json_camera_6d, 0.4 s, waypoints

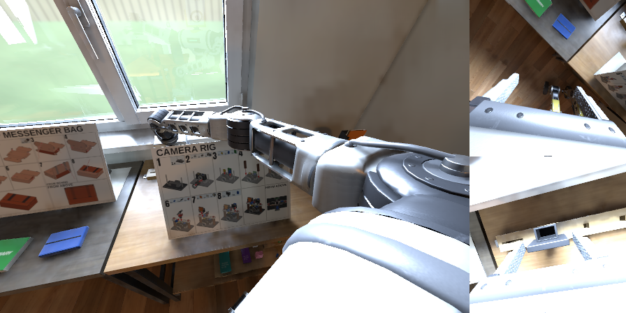R -241 3 666, -4 56 83, 98 -12 14, 94. L -441 151 137, -9 67 74, 77 -43 48, 110. Base. Head -40 41. Camera 541, 0 -75 -66
{"right": {"position": [-0.241, 0.003, 0.666], "rotation": [-0.176, -0.820, 0.544, 0.983, -0.121, 0.135], "gripper": 0.094}, "left": {"position": [-0.441, 0.151, 0.137], "rotation": [-0.636, -0.610, 0.472, 0.766, -0.426, 0.482], "gripper": 0.110}, "base": [0.000, 0.000, 0.000], "head": [-0.700, 0.720]}

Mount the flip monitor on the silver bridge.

{"right": {"position": [-0.241, -0.001, 0.663], "rotation": [-0.167, -0.824, 0.542, 0.984, -0.109, 0.137], "gripper": 0.069}, "left": {"position": [-0.441, 0.151, 0.137], "rotation": [-0.626, -0.613, 0.482, 0.774, -0.417, 0.476], "gripper": 0.110}, "base": [0.000, 0.000, 0.000], "head": [-0.700, 0.720]}
